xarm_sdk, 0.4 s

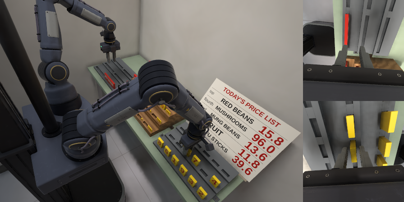R 465 -382 29, 0 0 -100, -100 -1 0, 27. L 409 329 156, 0 0 -100, 100 1 0, 27. Base. Camera 26 -630 737, 45 59 -67, 83 -55 8
right.set_servo_cartesian([464.8, -382.4, 28.8, 179.8, -0.2, -89.2])
right.set_gripper_position(210)
left.set_servo_cartesian([409.3, 329.0, 155.8, -180.0, 0.2, 90.7])
left.set_gripper_position(212)
base.move(0.0, 0.0, 0.0)

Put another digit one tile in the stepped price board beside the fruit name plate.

right.set_servo_cartesian([464.2, -382.7, 22.0, 179.9, -0.2, -89.2])
right.set_gripper_position(2)
left.set_servo_cartesian([408.9, 329.0, 156.0, -180.0, 0.2, 90.6])
base.move(0.1, -0.1, 0.0)
